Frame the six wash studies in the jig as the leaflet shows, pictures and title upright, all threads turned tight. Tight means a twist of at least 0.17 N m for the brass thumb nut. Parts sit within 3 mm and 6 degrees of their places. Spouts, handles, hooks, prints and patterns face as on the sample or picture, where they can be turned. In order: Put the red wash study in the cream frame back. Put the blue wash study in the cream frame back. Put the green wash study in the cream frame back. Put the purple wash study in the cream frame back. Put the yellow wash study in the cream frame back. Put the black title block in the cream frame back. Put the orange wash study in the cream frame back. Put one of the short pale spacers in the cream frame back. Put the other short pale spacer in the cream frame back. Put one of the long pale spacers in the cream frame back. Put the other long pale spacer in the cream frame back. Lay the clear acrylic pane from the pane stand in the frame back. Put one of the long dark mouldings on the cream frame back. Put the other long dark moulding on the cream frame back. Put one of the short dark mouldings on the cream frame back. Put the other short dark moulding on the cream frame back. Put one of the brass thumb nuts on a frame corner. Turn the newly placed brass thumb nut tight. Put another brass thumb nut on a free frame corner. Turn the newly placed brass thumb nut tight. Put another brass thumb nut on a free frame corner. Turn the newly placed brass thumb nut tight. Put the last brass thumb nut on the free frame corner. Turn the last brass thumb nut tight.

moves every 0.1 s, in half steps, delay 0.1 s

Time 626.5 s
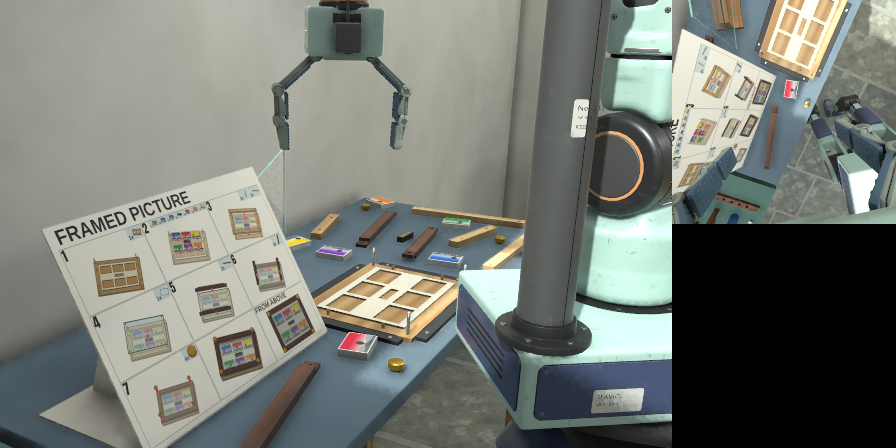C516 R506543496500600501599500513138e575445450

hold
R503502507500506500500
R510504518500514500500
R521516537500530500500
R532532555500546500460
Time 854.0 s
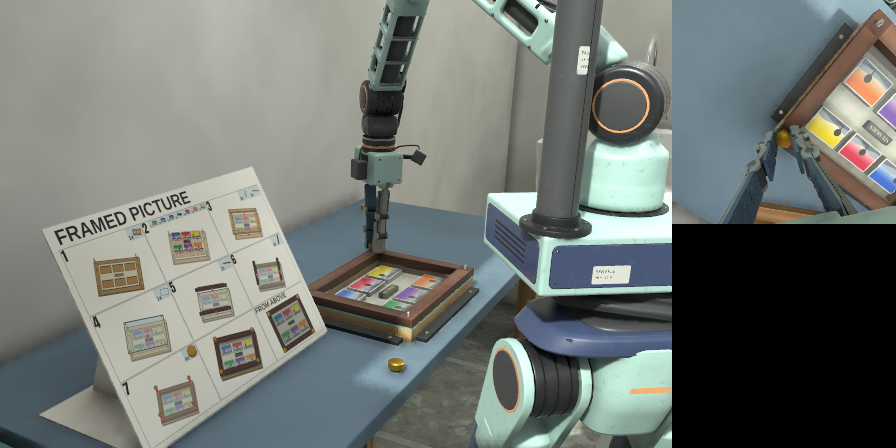C516 R525608600500600501541501409022e543472546

R500500500500502500510
R500500500500502500509
hold
hold
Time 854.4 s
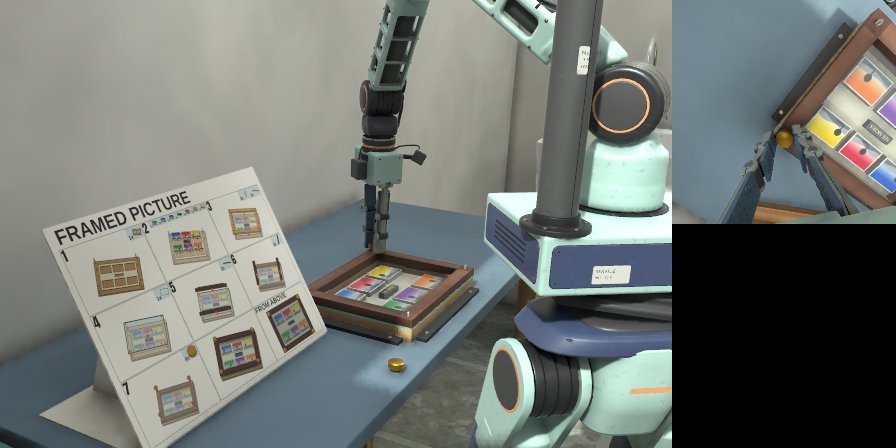C516 R525608600500600501540501408032e543472545

hold
hold
R500490500
R498478502500496500500
R491468505500482500500
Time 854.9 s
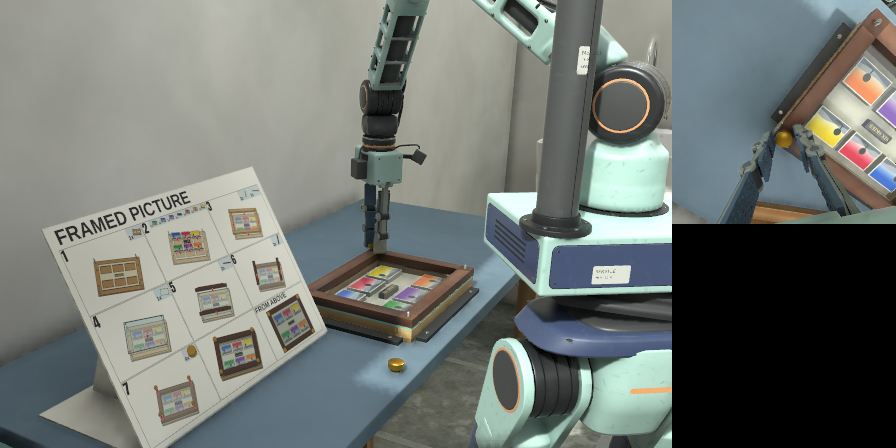C516 R525607600500600501540501409032e544471545

R482470511500466500508
R471482518500442500500
R460494524500422500500
R453500529500412500500
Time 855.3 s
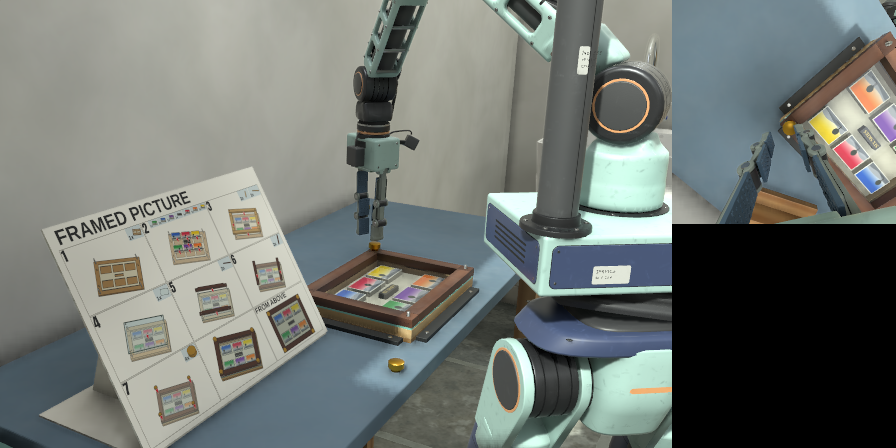C516 R520602603500600501569501427040e546471547

R449502533500406500500
R446500534500404502500
R446500534500404502500
R447500533500404502500
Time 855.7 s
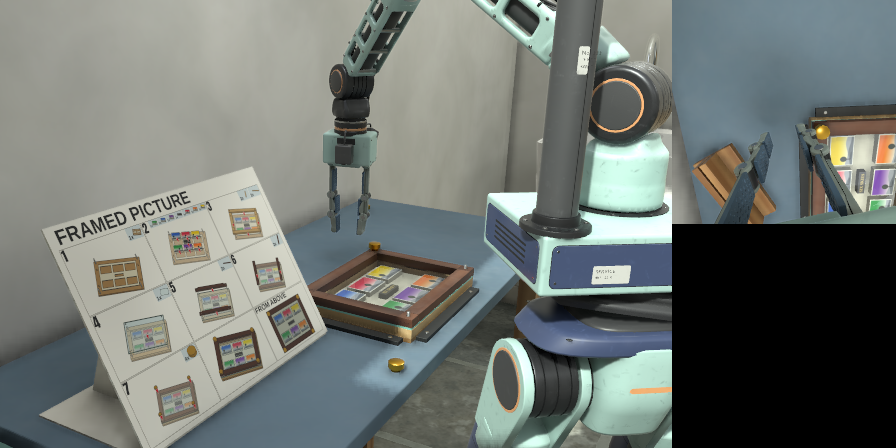C516 R509602610501600501599499489040e546477555

R447502533500404502500
R449504533500404502500
R451510529500408502500
R460526524500422502500e490550527
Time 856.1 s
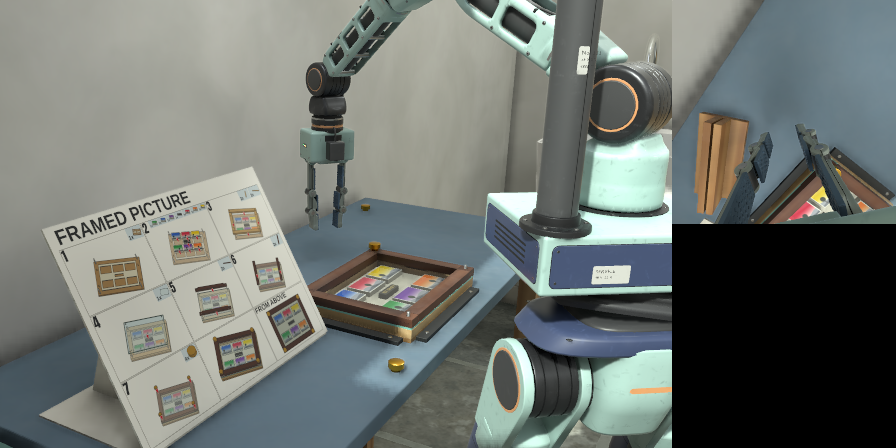C516 R497603617501600500581499558040e546486564

R471540518500442502500
R484538510502466502500
R493526505502484502500
R498512500
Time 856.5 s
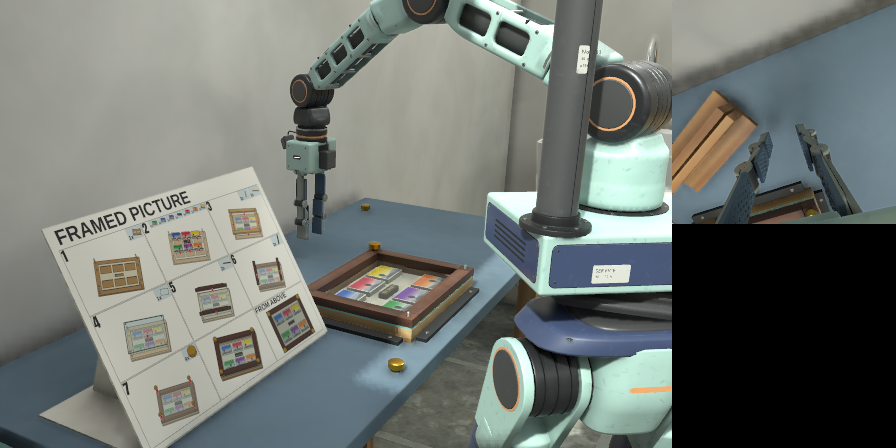C516 R492610621501600500554500584040e544495567

hold
R500500500
hold
hold
B503498500
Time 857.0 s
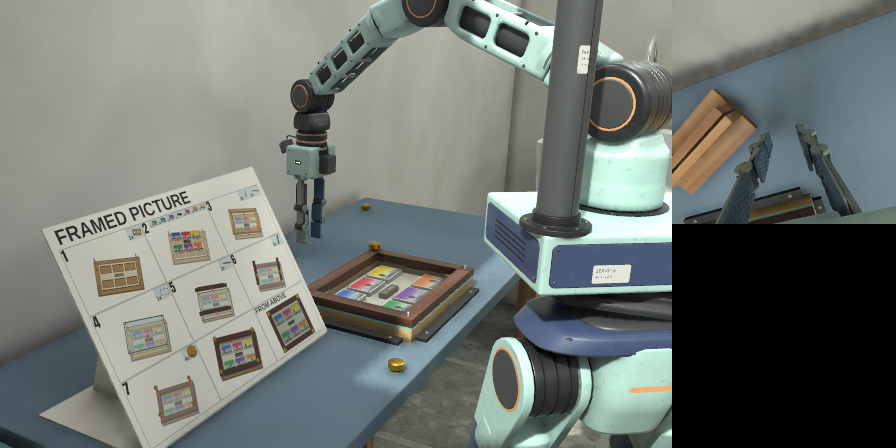C516 R492611621500600500553500585040e544495568

B508493500
B515488500
R502500502 B521483500
B526479500
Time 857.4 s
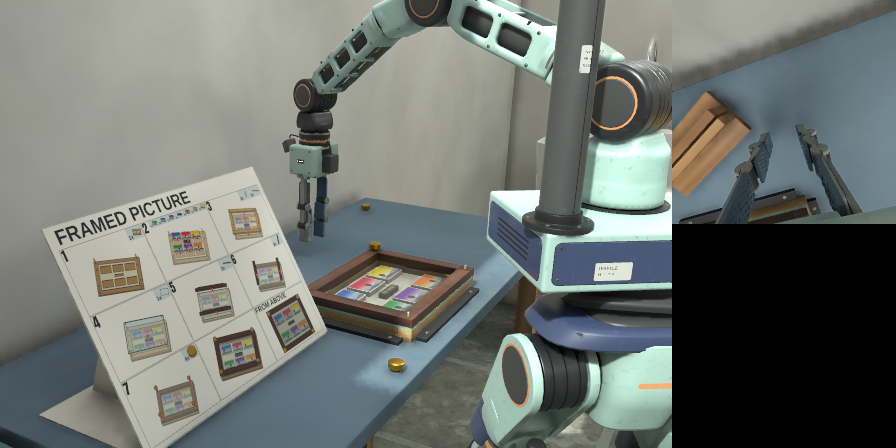C516 R495611626500600501553499585040e548495574

B531476500
B535472501
B539469501
B542466500
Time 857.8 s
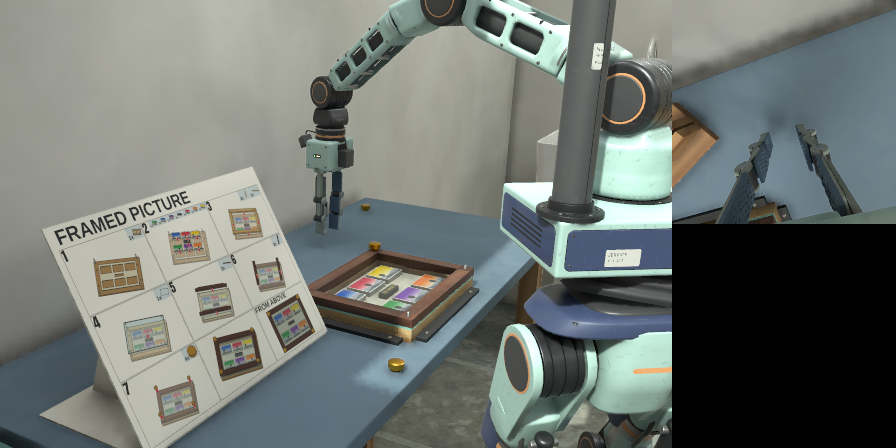C516 R504611641500600500553500585040e558495590

B544464500
B545464500
B547463500
B547463500
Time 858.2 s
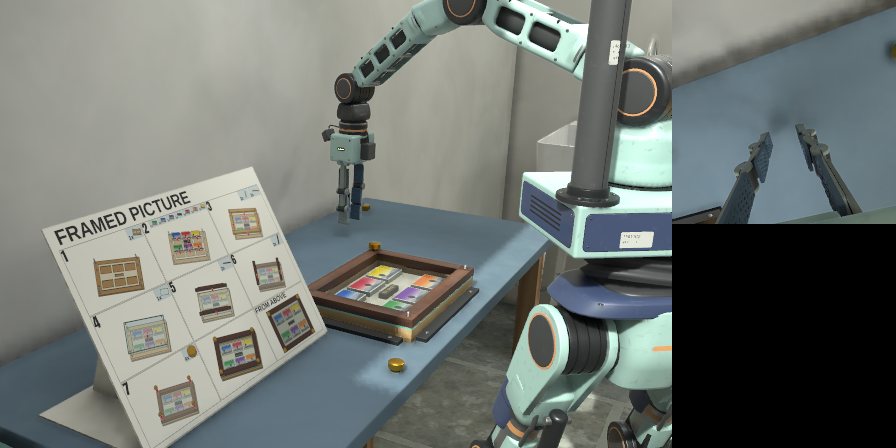C516 R517611662500600500553500585040e571495612

B544465501
B542466501
B540467500
B536471500
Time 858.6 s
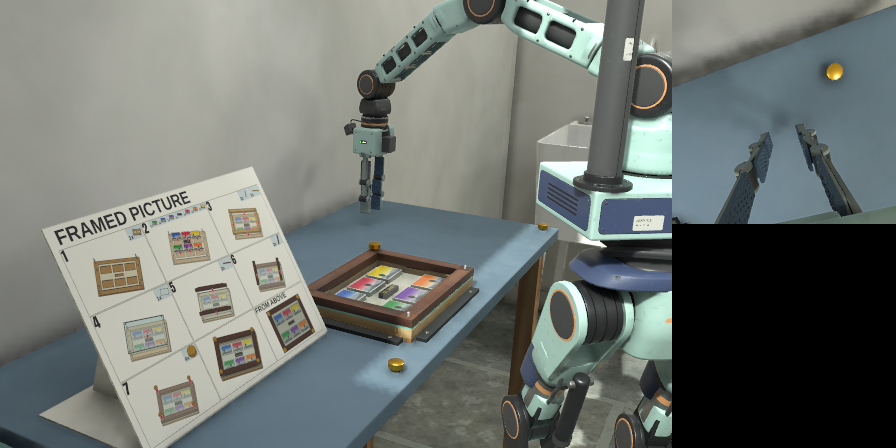C516 R530611683500600500553500585040e584495633

B533474500
B528478500
B523481500
B518486501
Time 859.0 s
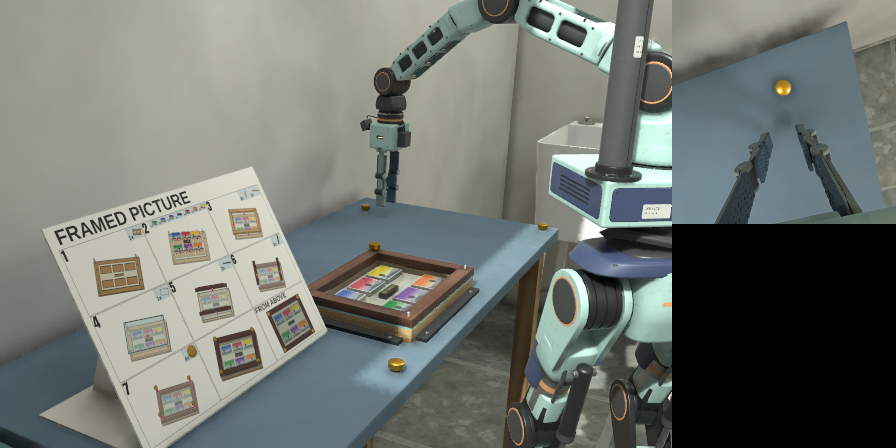C516 R539611699500600500553500585040e592495647

B512491500
B506496500
hold
hold
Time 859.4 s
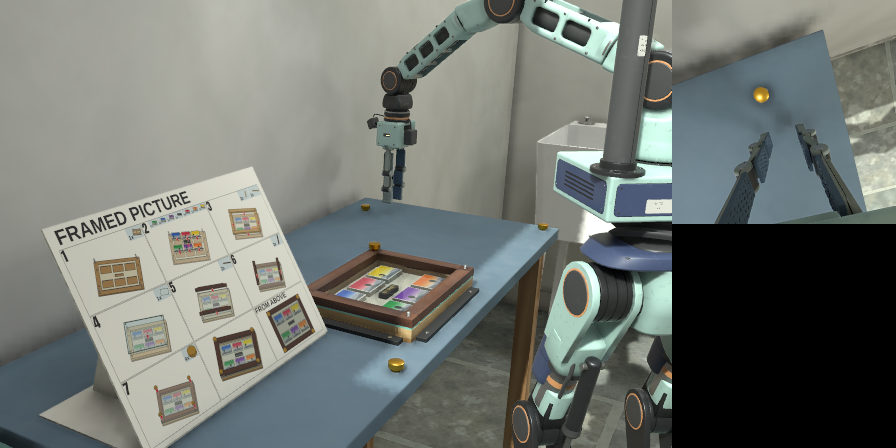C516 R541611703500600500553500585040e594495650

hold
hold
hold
R496498501502488500500
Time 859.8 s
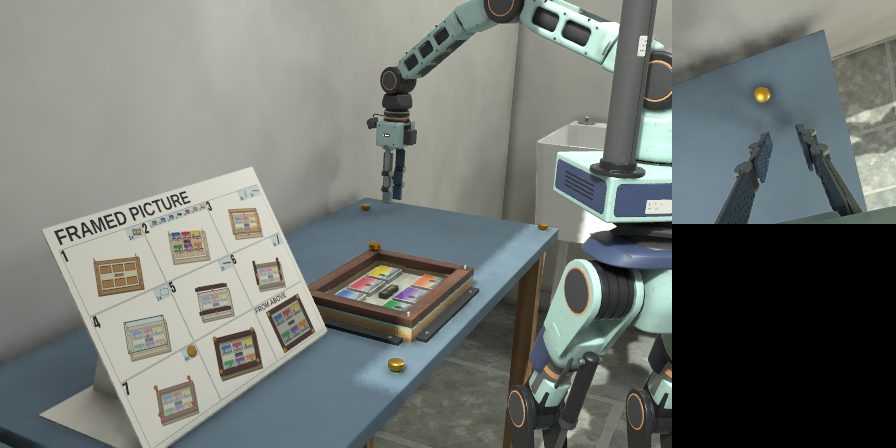C516 R541611703500600500553500585040e594495650

R491498503502474500500
R485498504504450499500
R479498505507428497500
R473500508509412495500
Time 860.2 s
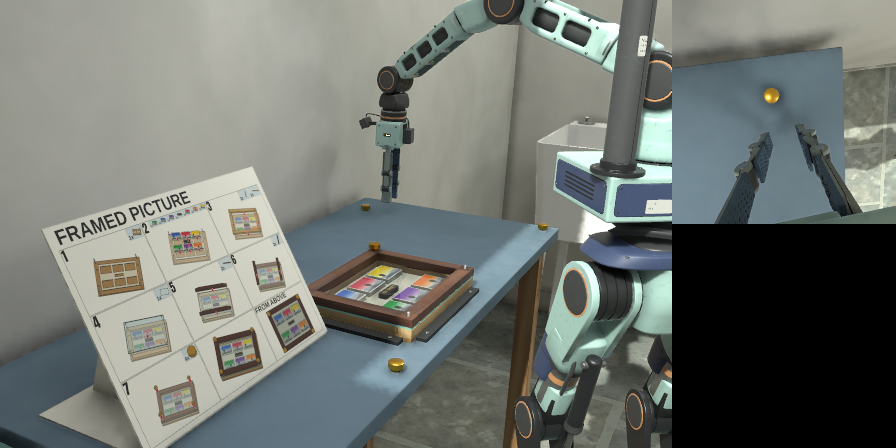C516 R538610704501600503519496598040e594496651

R470500510507408495500
R470500510507406493500
R470500510507404493500
R466500509507404491500
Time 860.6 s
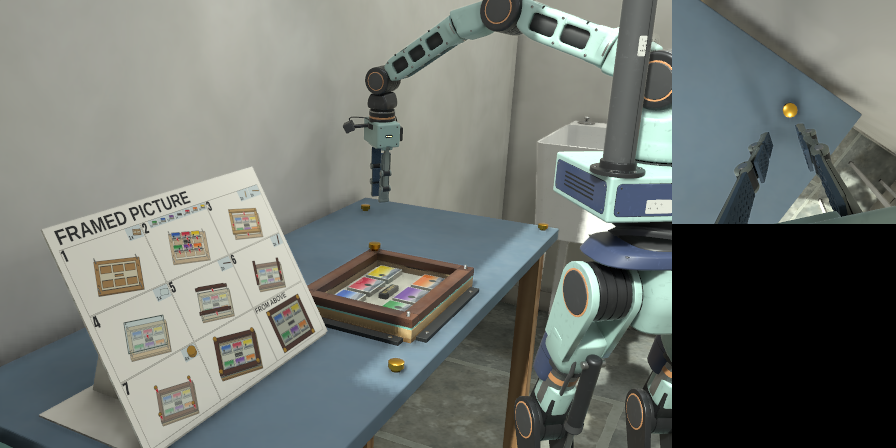C516 R531610706502600510450493586040e592501652

R470502510508406489500
R471500508506410489500
R477500507506420489500
R483500506505442493500
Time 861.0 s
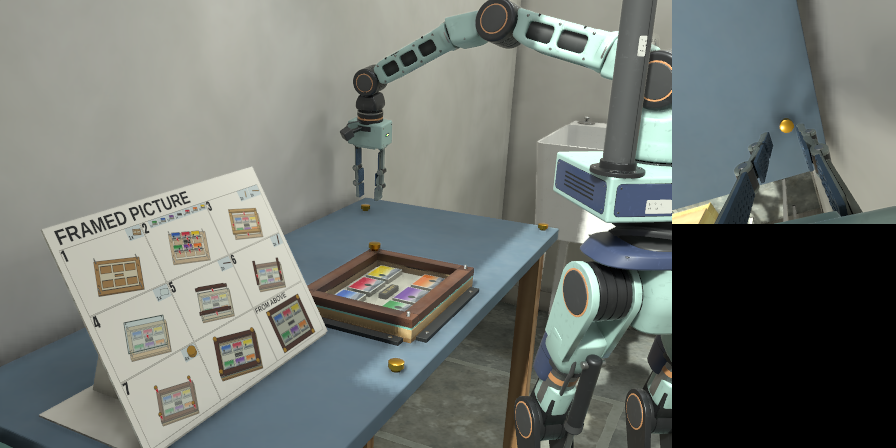C516 R525610708504599516407498537040e590507652

R490500502503464494500
R495498503500484498500
R498500500500494500500
R500502500
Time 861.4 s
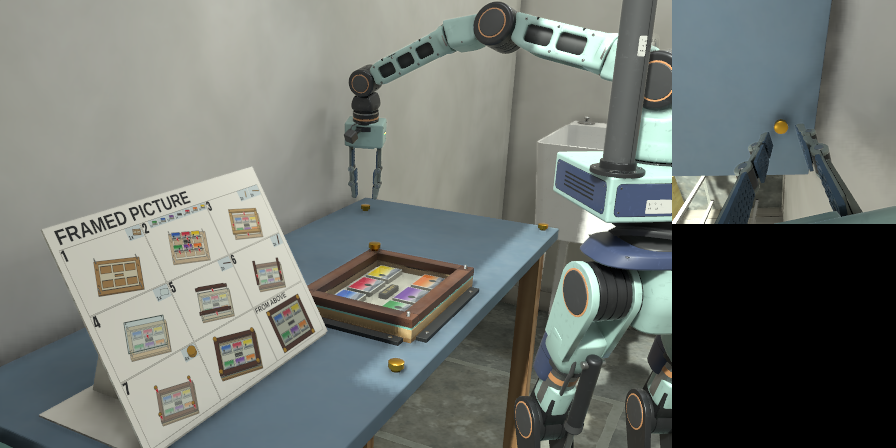C516 R524610708504598517402500520040e590509652

hold
R502502500500502500500
R503506496500504500500
R503514492500506500500
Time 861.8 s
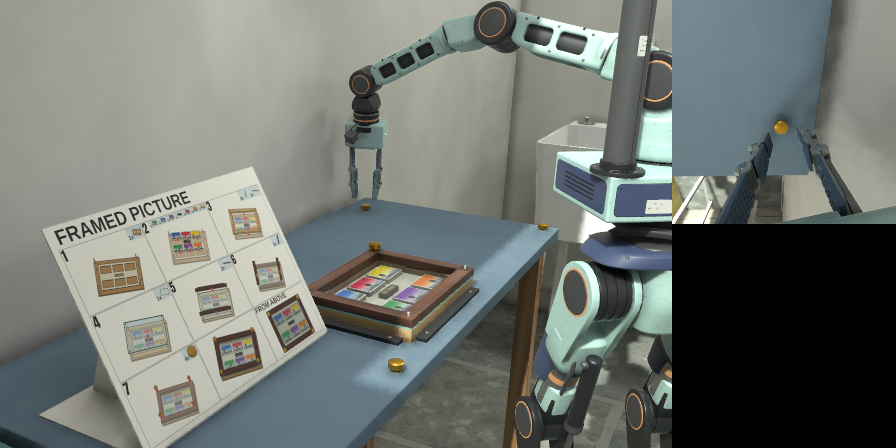C516 R524611708504598517402500521040e590508651

R503526494
R500534498
R500530500
R500520500
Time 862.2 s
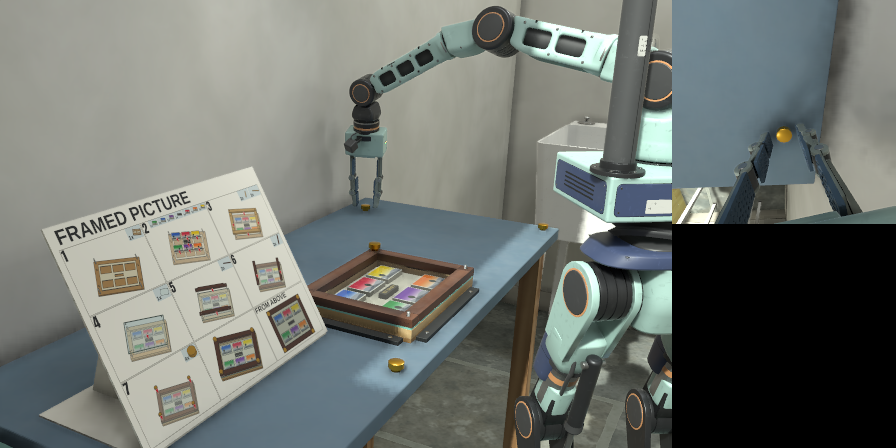C516 R524617707504598517403500523040e589512652

hold
hold
R500500500500500500472
hold
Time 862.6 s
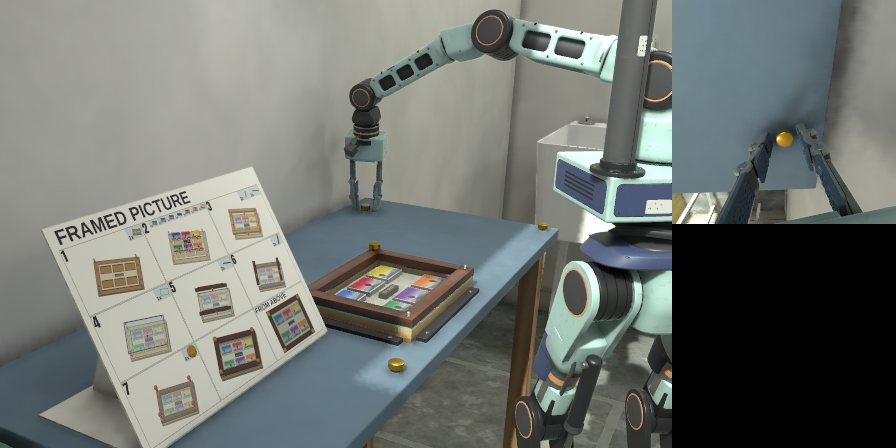C516 R525618707504598517403500523039e589512652

hold
hold
hold
hold
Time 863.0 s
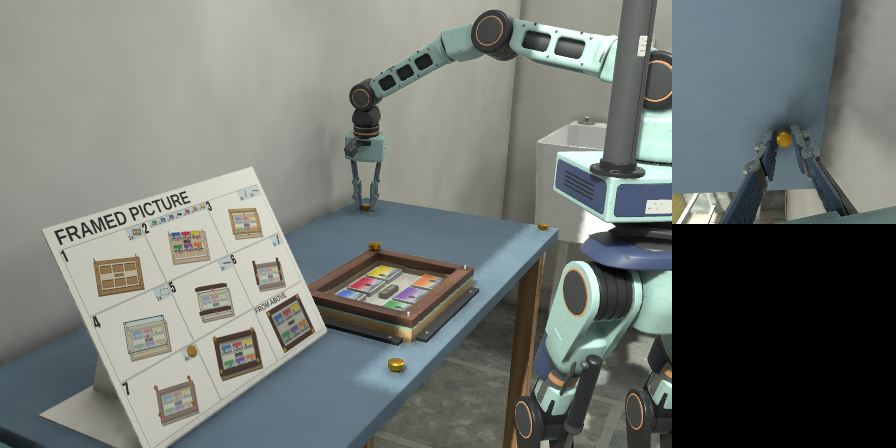C516 R525618707504598517403500523023e589513652

hold
hold
R500484500
R501464496
R505432479500496500500
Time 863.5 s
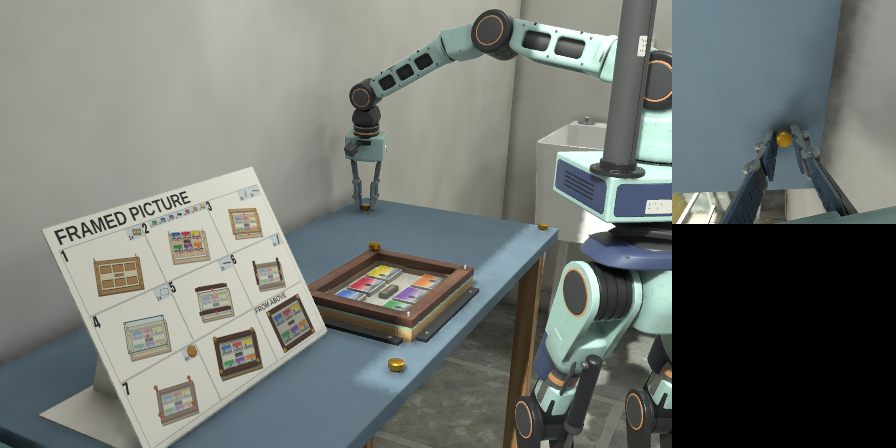C516 R525616707504598517403500523023e589509651

R510410457500492500500
R521410426500490498500
R531430399498486498500
R534460382498484498500
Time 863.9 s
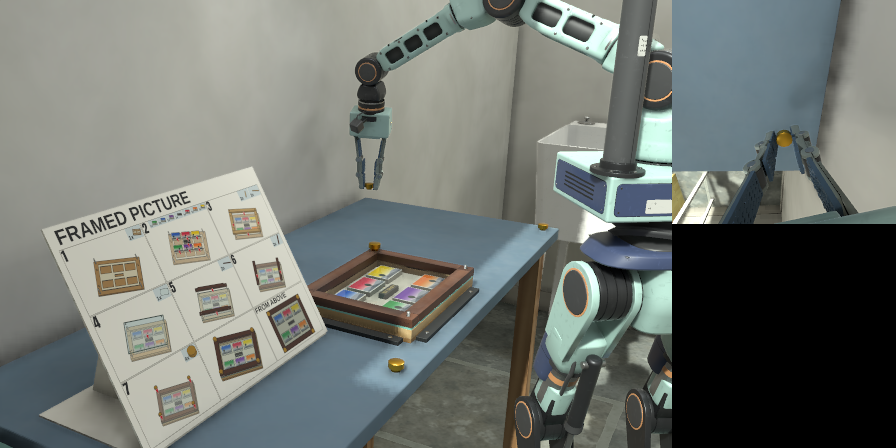C516 R528599695502598518401499517023e595485645

R537482372498484498500
R538498368498484498500
R537500372498482498500e511442439
R539500370498482498500
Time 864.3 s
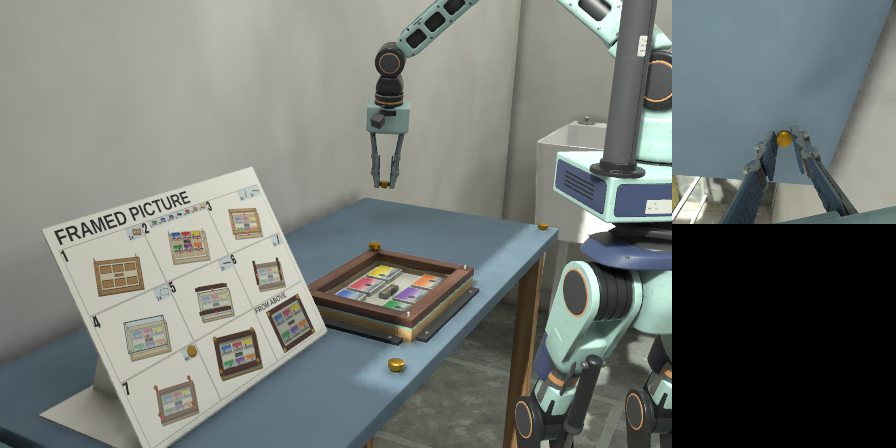C516 R536595668500598518400500504023e599468632

R540500368498484498500
R539500372500484498500
R539500372500484498500
R539500372498484498500
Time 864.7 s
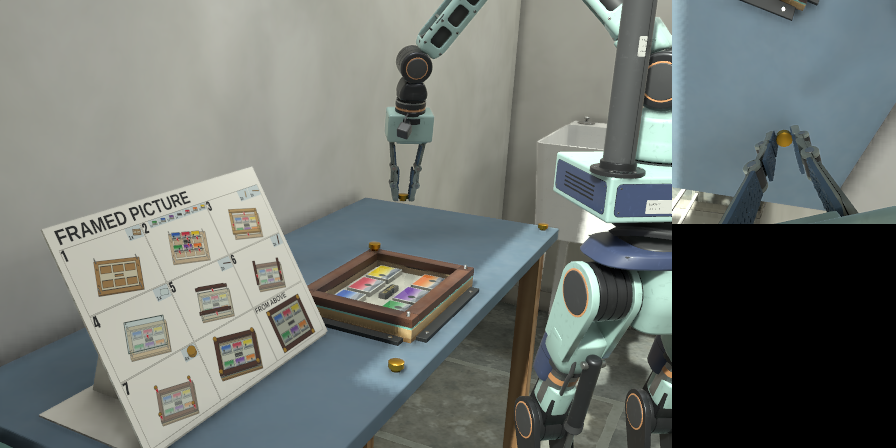C516 R544595640498598519400500491023e602459617

R539500374498484498500
R539500374498482498500
R539500370498482498500
R539500372500484498500
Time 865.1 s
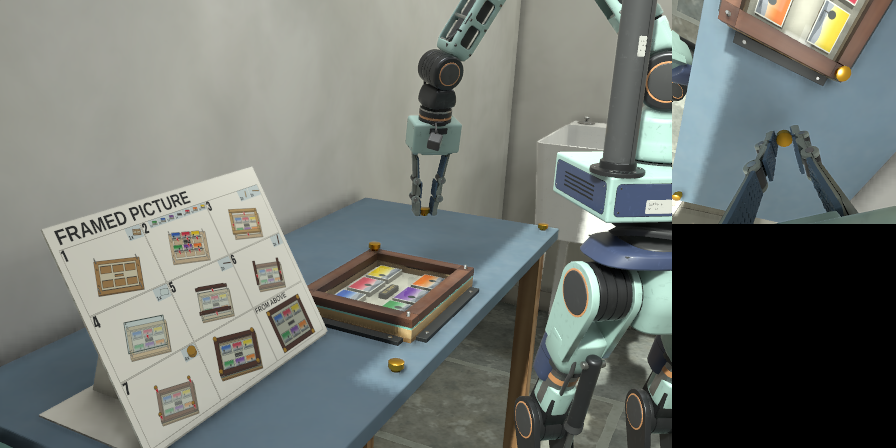C516 R552595612497598518402501478023e604453604

R539502372500484498500
R536504378498484500500
R535510386498484500500
R529524411498488498500e484510445
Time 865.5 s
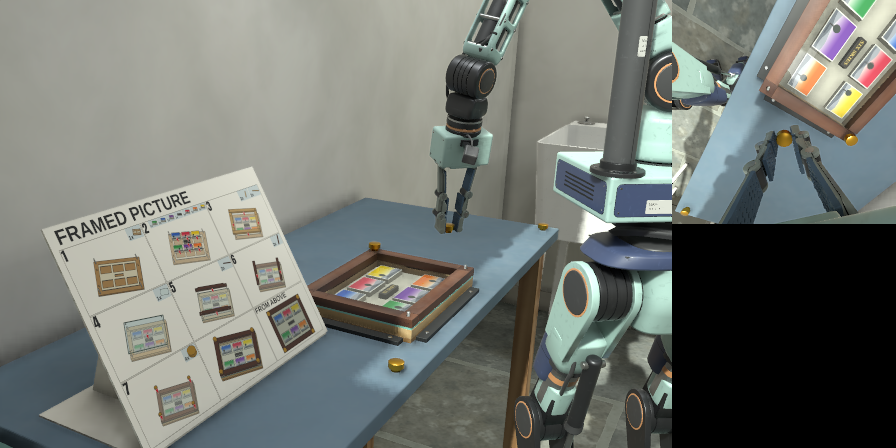C516 R560596584494598518406501466023e604452591

R522538434498490498500e473520451
R510538463
R504526486
R500512498
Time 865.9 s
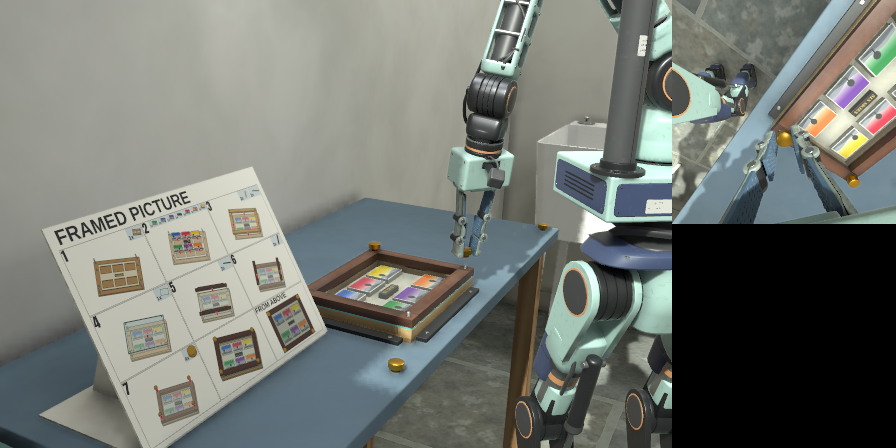C516 R564603572494598517408501461023e599456583

R500504500
hold
hold
R502500502
R501500506
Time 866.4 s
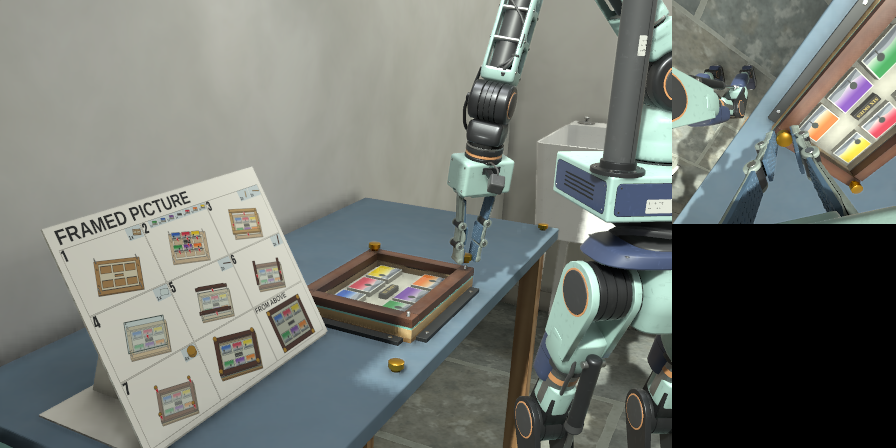C516 R564604572494598517408501461023e599456583

R502502510500500502500
R502502512
R502500510
R502502510
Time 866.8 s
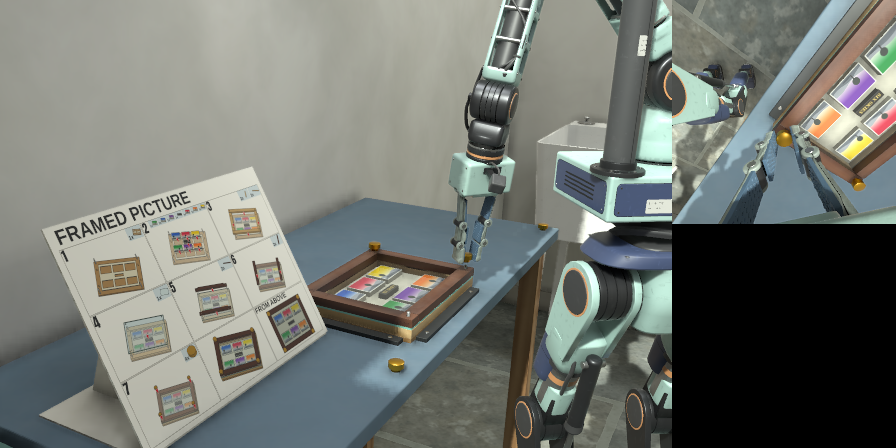C516 R565604574493598517408500461023e599456583

R502504510
R503506509500500502500
R501510504
R502512500
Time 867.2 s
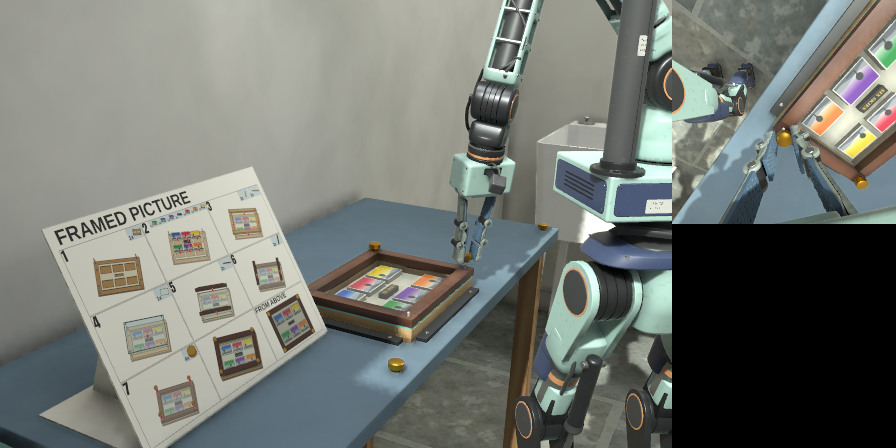C516 R565606576492598517408499461023e599456583

R500510498
R500508500
hold
hold
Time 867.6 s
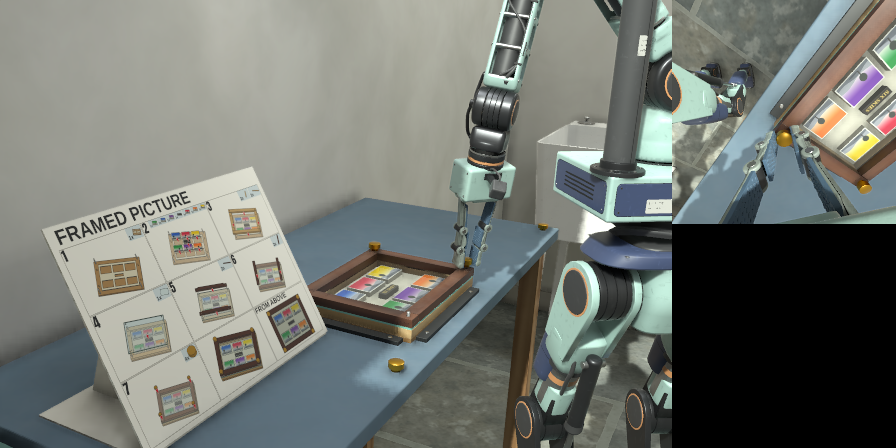C516 R565607576492598516408499461023e598457582

hold
R500500500500500500510
R500500500500500500509
hold
R500500500
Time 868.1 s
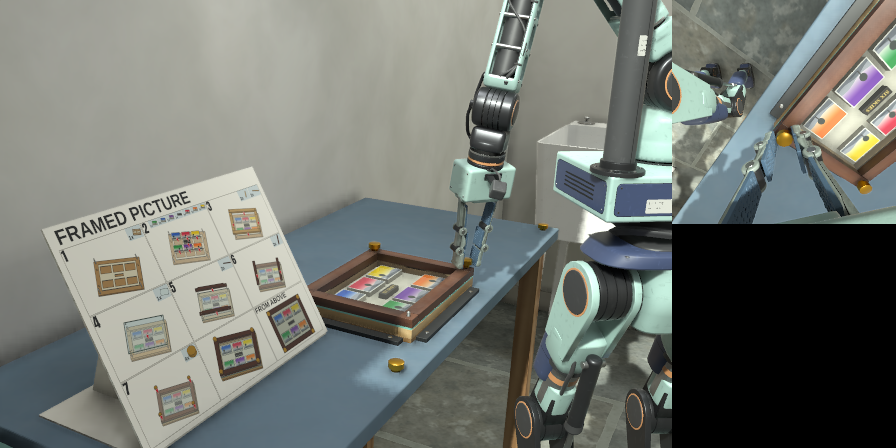C516 R565607576492598516408499461032e598457582

R500500500500498498500
R500500500498490498500
R500500502494478497500
R500500502489462494500
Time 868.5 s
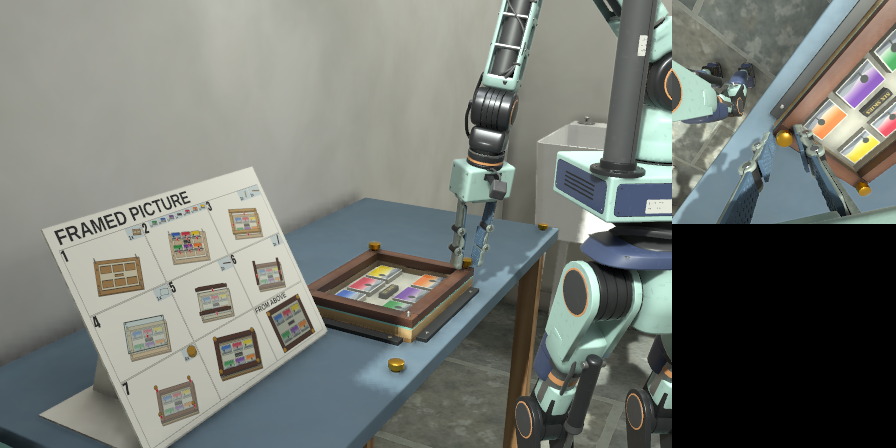C516 R565608576493599515410500456032e597457584

R498498502485452492500
R495498503485450490500
R496500501489456490500
R498500500493468493500
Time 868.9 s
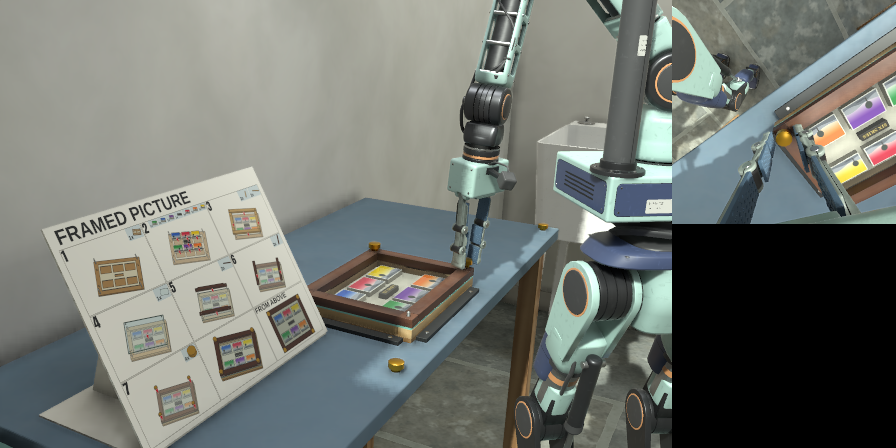C516 R565607576496600504431500428032e596459601

R498500500495480495480
hold
hold
hold
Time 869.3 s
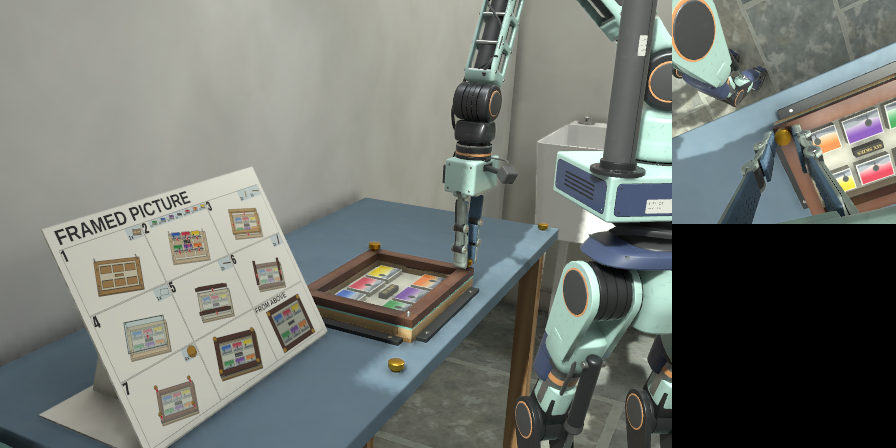C516 R565608577500600501440500420023e595460605

hold
hold
hold
hold
R501500496500546500500
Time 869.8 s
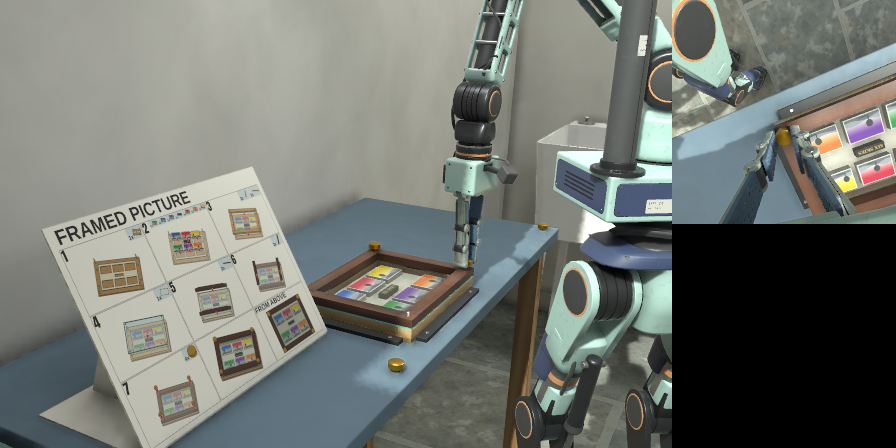C516 R565608577500600501440501420023e595460605

R501502496500590500500
R500502498500606500500
R500502498500608500500
R498502498500610500500
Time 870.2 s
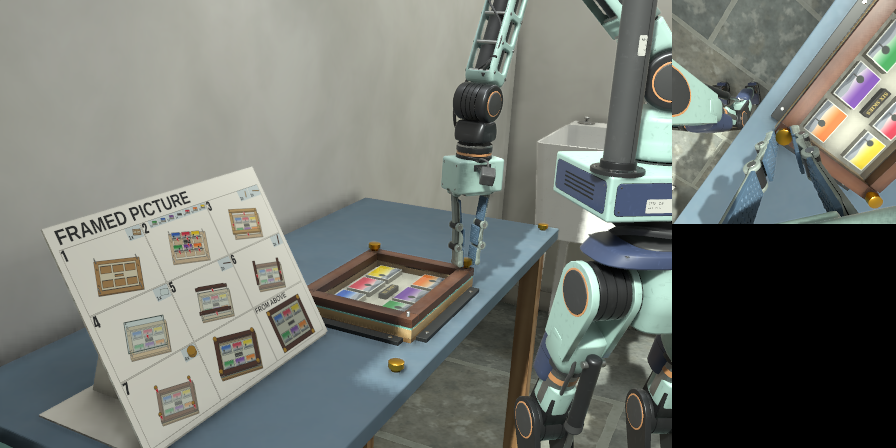C516 R565607577499600501402500480023e596458598

R498502498500610500500
R498502498500610500500
R498504498500610500500
R498504498500608500500
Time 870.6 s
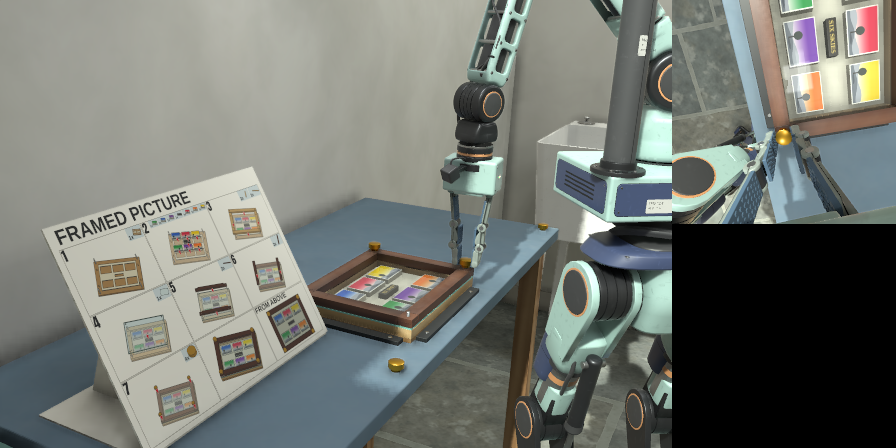C516 R565607577499600501419499558023e597457590

R496504499500610500500
R496504499500610500500
R496504499500610500500e504502462
R496504501500608500500
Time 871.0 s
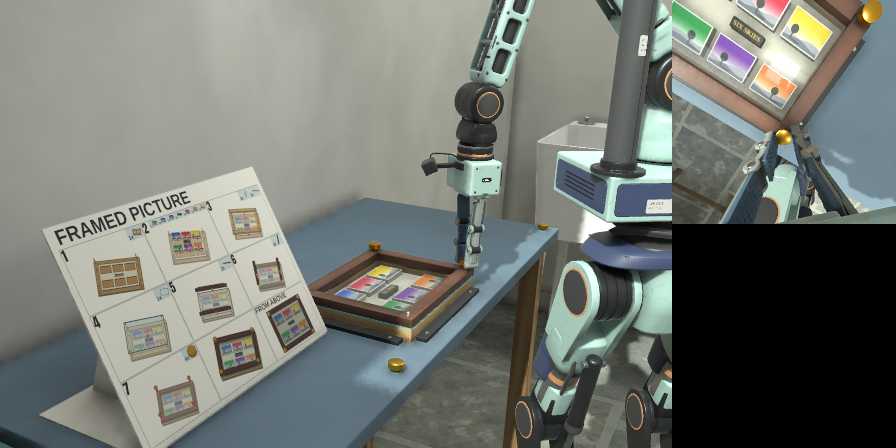C516 R565607576500600501486499599023e598457582

R496504501500610500500
R497504504500610502500
R497506504500610502500
R497506504500610500500
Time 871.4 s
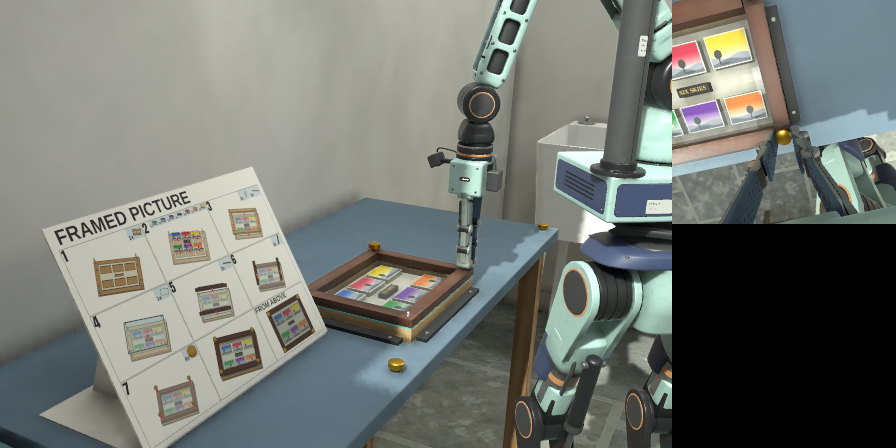C516 R565607576500600500563500578023e600457575

R497506504502602500500
R497506504502564500500
R499506506502524500500
hold
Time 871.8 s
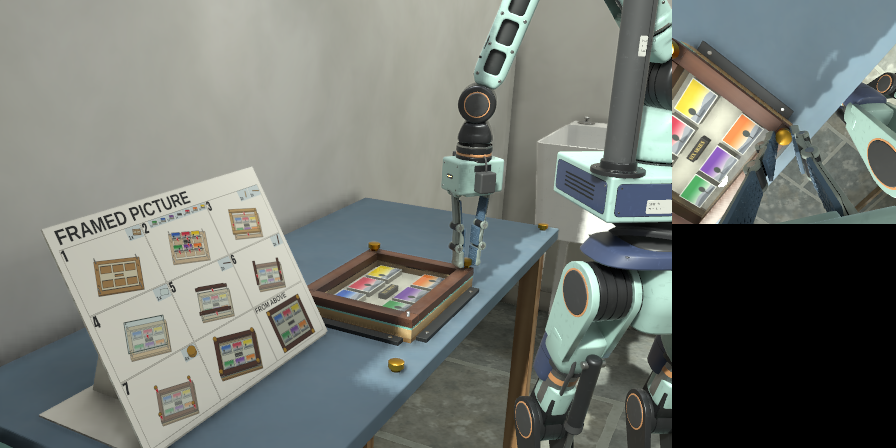C516 R565607576500600500592500540023e600457571

hold
hold
R500500500500500500500
hold
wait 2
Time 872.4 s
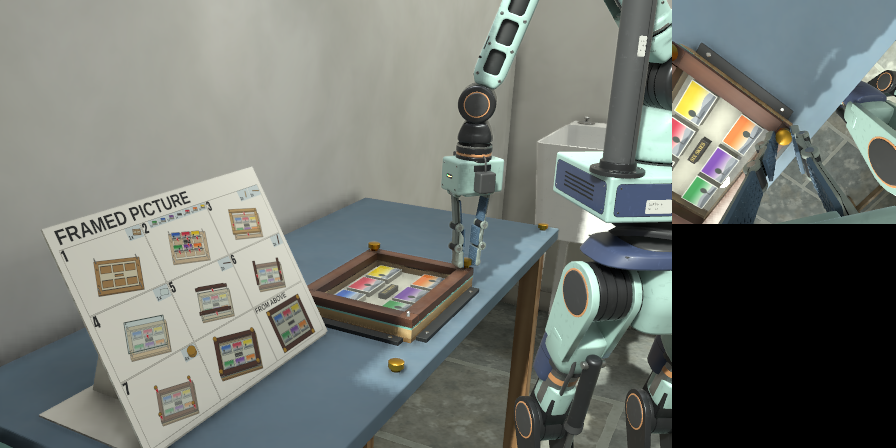C516 R565607576500600500592500540023e601457571

R500500500500500500510
R500500500500500500509
hold
hold
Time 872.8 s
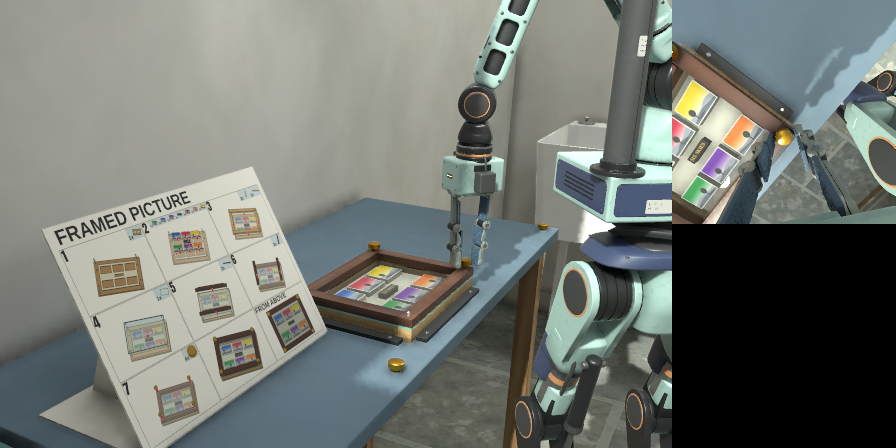C516 R565607576500600500592500540032e601457571

R500502502500482500500
R500504502502438500500
R498504502500400500500
R498502500500382500500
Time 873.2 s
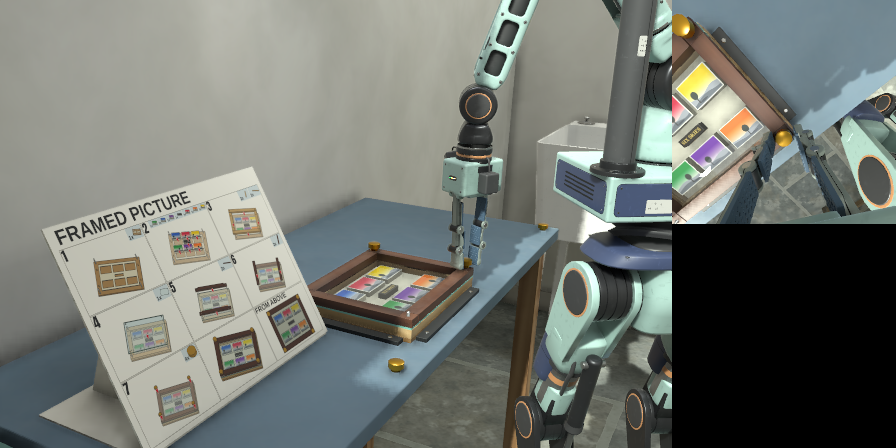C516 R565608576500600501567500574032e599457575

R500500502500382500500
R500498500500382500500
R500498500500380500500
R500500498500384500500
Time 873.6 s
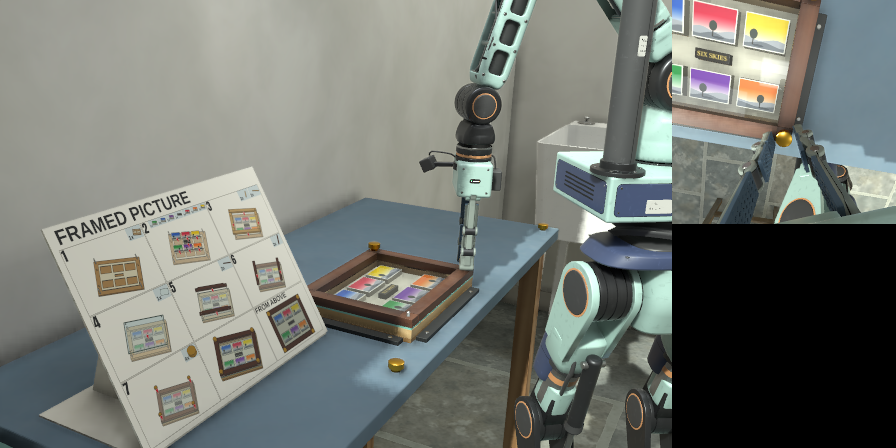C516 R564608576499600501484499599032e598457583

R500500498500382500500
R500500500498384500500
R500500500500384500500
R500500500500384500500
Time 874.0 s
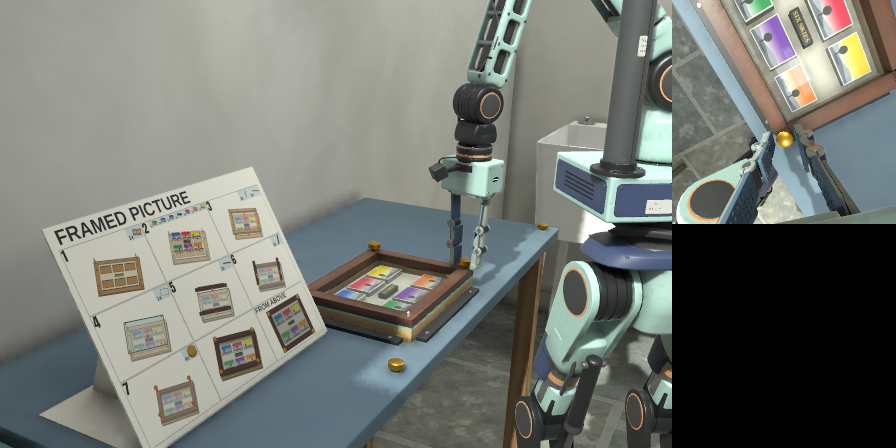C516 R564608576499600501413499549032e597457591

R500500498500382500500e495506536
R498500500500384500500
R500500498500382500500
R500498500500384500500
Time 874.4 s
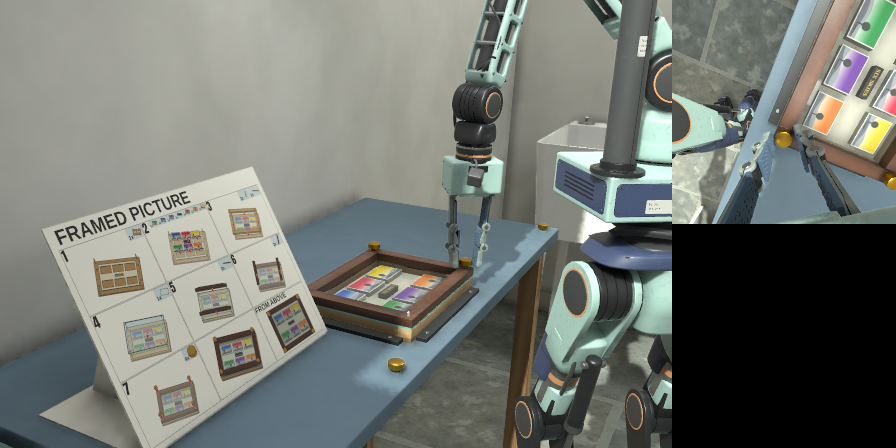C516 R564608576500600501407500463032e595459600

R500498500500382502500
R500500500500380502500
R500500500500384500500e494516544
R500500500500384500500
